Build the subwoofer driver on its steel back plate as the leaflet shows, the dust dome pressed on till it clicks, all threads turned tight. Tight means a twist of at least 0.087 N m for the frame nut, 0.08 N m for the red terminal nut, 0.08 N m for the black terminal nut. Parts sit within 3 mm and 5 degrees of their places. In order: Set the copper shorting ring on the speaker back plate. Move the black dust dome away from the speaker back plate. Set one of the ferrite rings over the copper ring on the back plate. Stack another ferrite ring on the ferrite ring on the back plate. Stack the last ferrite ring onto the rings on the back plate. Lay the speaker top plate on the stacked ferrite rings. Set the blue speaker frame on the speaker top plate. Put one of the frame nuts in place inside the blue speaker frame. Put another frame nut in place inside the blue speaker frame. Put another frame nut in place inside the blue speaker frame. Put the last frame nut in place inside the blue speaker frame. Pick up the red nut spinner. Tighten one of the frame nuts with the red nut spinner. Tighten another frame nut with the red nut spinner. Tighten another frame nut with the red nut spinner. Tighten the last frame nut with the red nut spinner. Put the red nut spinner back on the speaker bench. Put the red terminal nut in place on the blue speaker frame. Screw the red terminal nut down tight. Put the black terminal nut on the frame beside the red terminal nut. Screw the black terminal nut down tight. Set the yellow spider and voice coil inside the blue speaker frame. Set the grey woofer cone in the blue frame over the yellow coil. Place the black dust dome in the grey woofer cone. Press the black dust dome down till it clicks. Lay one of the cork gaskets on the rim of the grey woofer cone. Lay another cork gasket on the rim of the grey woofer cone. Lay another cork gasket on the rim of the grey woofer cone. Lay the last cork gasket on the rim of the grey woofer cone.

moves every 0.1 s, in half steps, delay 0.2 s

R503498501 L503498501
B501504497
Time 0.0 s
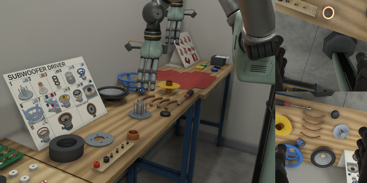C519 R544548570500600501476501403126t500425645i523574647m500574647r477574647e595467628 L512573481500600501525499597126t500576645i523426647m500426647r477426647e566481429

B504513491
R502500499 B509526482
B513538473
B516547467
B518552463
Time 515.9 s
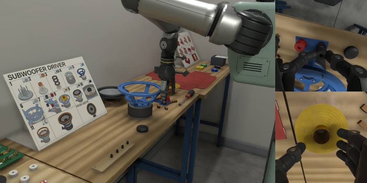C519 R548609633500600499454500411057t500462645i523537647m500536647r477536647e618515632 L533606530501600505468505405010t500515644i523420645m500488646r477419644e499503469

L501516496m500510496
L499514496500500500500
hold
L502502499
L501500497
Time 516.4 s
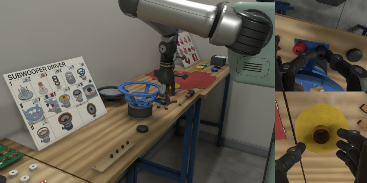C519 R548609633500600499454500411057t500462645i523537647m500536647r477536647e618515632 L533609530502600508467508406008t500514644i523420645m500488645r477417643e498506467

hold
hold
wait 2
Lt500496498m500508497
Lt500499499m500503499r500501500
Lt500499500m500501500r500501500
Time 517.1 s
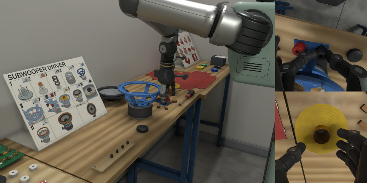C519 R548609633500600499454500411057t500462645i523537647m500536647r477536647e618515632 L533609530502600507467508406010t500514644i523420645m500487646r477417643e498506467

Lt500499500m500500499r500501500
Lt500501500m500499500
Lr500501501
Lt500503500m500498500r500500501
Lr500502501
Lt500501500m500499500r500501501
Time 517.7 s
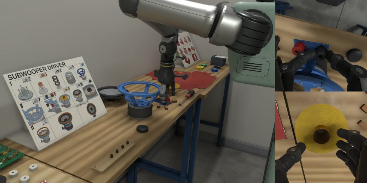C519 R548609633500600499454500411057t500462645i523537647m500536647r477536647e618515632 L533609530502600507467508406015t500517644i523420645m500484646r477416643e498506467

Lr500502501
L501500497503500503500
L501498497512504517500
L505496496523508530500
L506498494527510535500
L506498494524510532500e511490528
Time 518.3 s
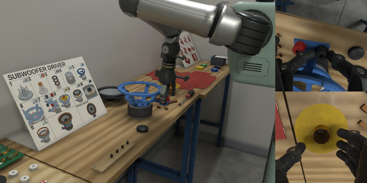C519 R548609633500600499454500411057t500462645i523537647m500536647r477536647e618515632 L533609530490598516463512408017t500518644i523420645m500484646r477418644e498505468

L505498496515506520500r500499500
Lm500501499
Lt500499499
Lr500501500
Lt500498499
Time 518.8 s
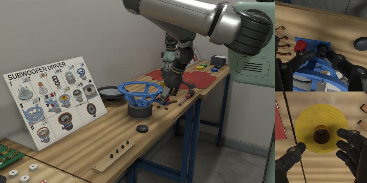C519 R548609633500600499454500411057t500462645i523537647m500536647r477536647e618515632 L533609530476593528457516411018t500519645i523420645m500484646r477417643e500504473

Lt500498499
Lm500501500
hold
L502498499t500497499
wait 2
L499500490503502501500
L501502483503504501500
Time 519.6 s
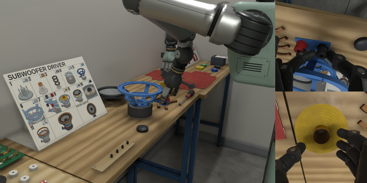C519 R548609633500600499454500411057t500462645i523537647m500536647r477536647e618515632 L533609530476593528458516411017t500519644i523420645m500484646r477418643e500504473

L514500485
L525498494t500500501
L513496508m500504499
L488496521t500502501i500491495m500501500r500492495
L472498516t500502500i500487492m500499500r500488493
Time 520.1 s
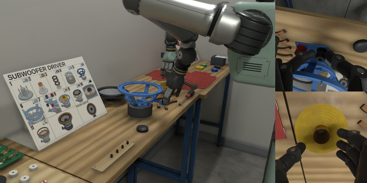C519 R548609633500600499454500411057t500462645i523537647m500536647r477536647e618515632 L536609529476593529456517412015t500517644i523420645m500484646r477418643e501504474

L465500508
L485504488
L513502475i500494496r500497497
L531498479i500494495r500496497e508494516
L537496490i500495496m500503500
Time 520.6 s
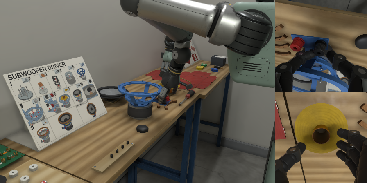C519 R547610633501600499454500411057t500462645i523537647m500536647r477536647e618515632 L532610529476593530456517412022t500519644i523407637m500480647r477406636e499505470

L517494507r500493494
L488496521t500500501i500497498r500496497
L469500515t500501501i500496497r500496497
L465502503r500496496
L489504487t500498500r500497498
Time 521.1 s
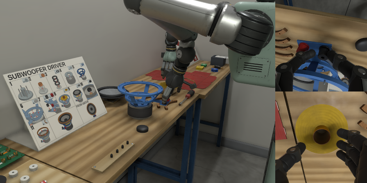C519 R548609633500600500454500411057t500462645i523537647m500536647r477536647e618515632 L533609531476593529456517412021t500521645i523401632m500482647r477401633e500504472

L517500475t500499500i500498499m500499500r500497497
L533496480
L537496490m500503499r500498498
L513496508
L486496522e499496498
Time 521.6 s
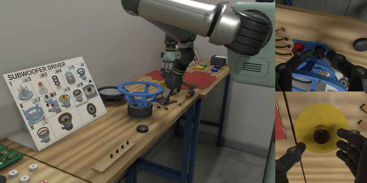C519 R548609633500600499454500411057t500462645i523537647m500536647r477536647e618515632 L536609528476593529456517412022t500520645i523398630m500481647r477398630e500504473

L469500515
L465500503
L489502487t500498499
L514502474i500500499
L531498479
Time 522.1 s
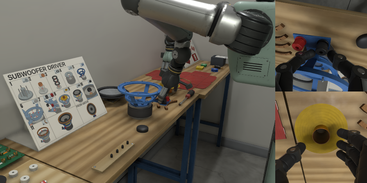C519 R547609633500600499454500411057t500462645i523537647m500536647r477536647e618515632 L531609530477593529456517412021t500520645i523398630m500482647r477398630e499504470

L537496492i500499499
L516494509
L488496521
L469500515
L465502503t500499500
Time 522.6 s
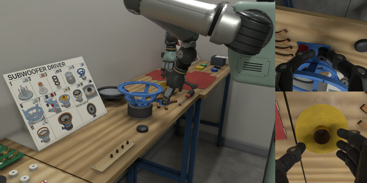C519 R548609633500600499454500411057t500462645i523537647m500536647r477536647e618515632 L535609530476593529456516412021t500521645i523397629m500482647r477398630e500504474

L487504486
L514502474e498496494
L533496480
L539496491
L515494508
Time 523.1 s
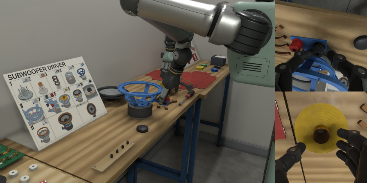C519 R548609633500600499454500411057t500462645i523537647m500536647r477536647e618515632 L534609528476593530456517412024t500520645i523397629m500478648r477398630e500504472

L486496522
L469500515
L465502503
L489504487
L517500475
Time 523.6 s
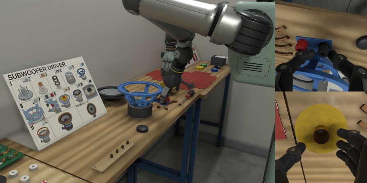C519 R548609633500600500454500411057t500462645i523537647m500536647r477536647e618515632 L531609531476593529456517412021t500521645i523397629m500482647r477398630e499505470

L533496480
L535496490
L513494508
L488496521e499498498
L471500514e494498481
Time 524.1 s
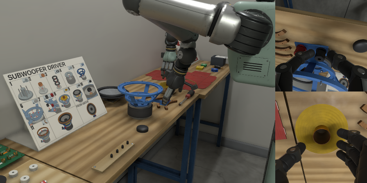C519 R548609633500600499454500411057t500462645i523537647m500536647r477536647e618515632 L536609529476593529456517412021t500520645i523397629m500482647r477398630e500504474

L465502503
L487502487
L514502474
L533498478
L539496489
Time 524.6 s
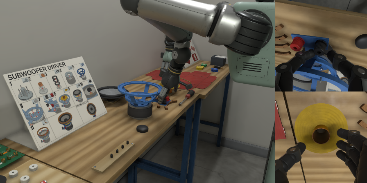C519 R548609633500600499454500411057t500462645i523537647m500536647r477536647e618515632 L531609529476592530456517412023t500520645i523397629m500479648r477398630e499504470

L516494509
L489496523
L469500515
L465502503
L489504485
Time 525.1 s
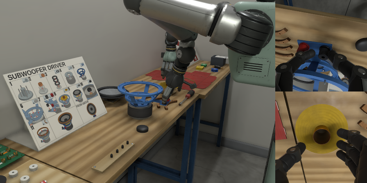C519 R548609633500600500454500411057t500462645i523537647m500536647r477536647e618515632 L533609531476593529456517412022t500522645i523397629m500482647r477398630e500504472

L514502474
L532498481
L537496492e512492530
L515494508e508492518
L490494520e499498498
